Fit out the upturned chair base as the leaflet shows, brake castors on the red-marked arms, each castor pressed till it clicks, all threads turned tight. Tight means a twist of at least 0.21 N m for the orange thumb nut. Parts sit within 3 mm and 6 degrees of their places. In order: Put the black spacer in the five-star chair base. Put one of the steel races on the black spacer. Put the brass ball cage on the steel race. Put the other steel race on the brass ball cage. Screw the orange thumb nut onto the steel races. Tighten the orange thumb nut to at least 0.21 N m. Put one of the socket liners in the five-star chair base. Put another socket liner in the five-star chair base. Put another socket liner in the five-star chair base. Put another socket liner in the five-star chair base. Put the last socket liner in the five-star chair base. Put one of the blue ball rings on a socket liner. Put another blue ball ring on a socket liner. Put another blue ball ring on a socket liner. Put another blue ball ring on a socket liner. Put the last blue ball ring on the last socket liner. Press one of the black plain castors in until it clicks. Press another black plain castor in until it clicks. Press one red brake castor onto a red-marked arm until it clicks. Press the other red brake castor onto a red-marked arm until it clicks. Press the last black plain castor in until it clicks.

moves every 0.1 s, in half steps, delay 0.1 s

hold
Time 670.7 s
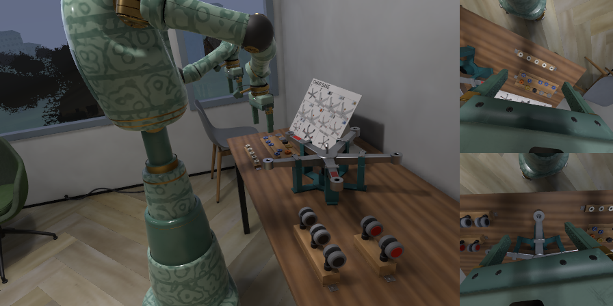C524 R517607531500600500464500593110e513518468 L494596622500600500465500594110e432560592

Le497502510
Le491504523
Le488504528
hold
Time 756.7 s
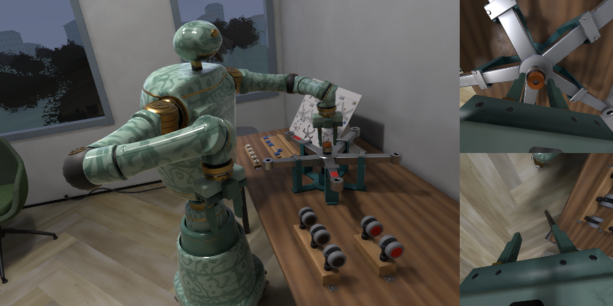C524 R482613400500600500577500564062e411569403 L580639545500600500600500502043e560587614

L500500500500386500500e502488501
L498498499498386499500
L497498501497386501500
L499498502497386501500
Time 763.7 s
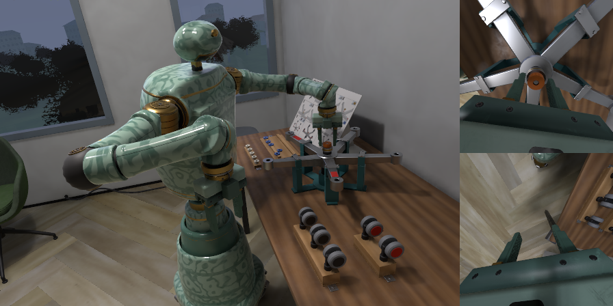C524 R482613400500600500577500564062e411569403 L580640545501600500600499493043e560588614

L498498499499386502500
L498498499499386502500
L500500500497386501500e502490501
L500500500497384501500
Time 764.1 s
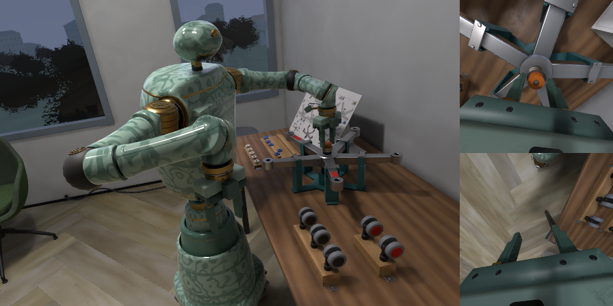C524 R482613400500600500577500564062e411570403 L580640545500600500572500569043e561584614

L499500502499386502500
L497498501500386500500
L499498502500386500500
L500498500497384501500
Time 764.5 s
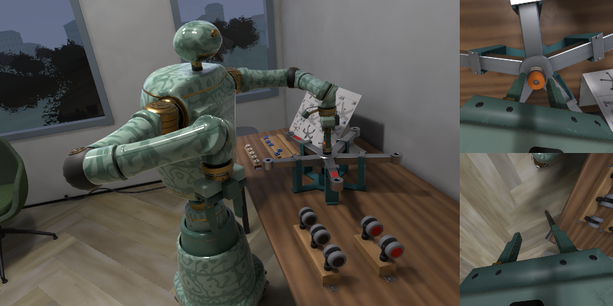C524 R482613400500600500577500564062e411570403 L580640545500600501508499600043e561582614

L500498500497384501500
L499498502500386500500
L498498499500394500500
L498500499500432500500
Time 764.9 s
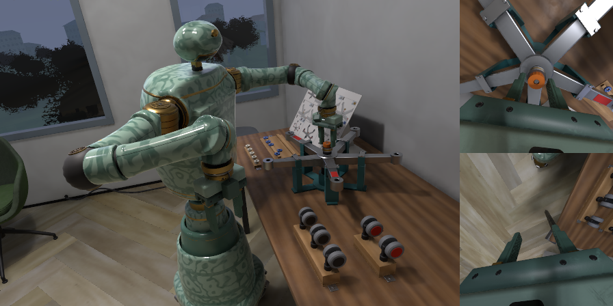C524 R482613400500600500577500564062e411570403 L580640545500600501432500573043e562578614

hold
hold
L499498502500500500460
L499498502500500500460
L500498500500500500460
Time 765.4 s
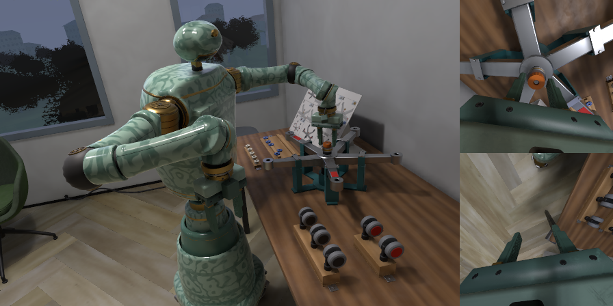C524 R482613400500600500577500564062e411570403 L580640545500600501418500557043e562576614

L500500500
hold
hold
L500498500498500499469
hold
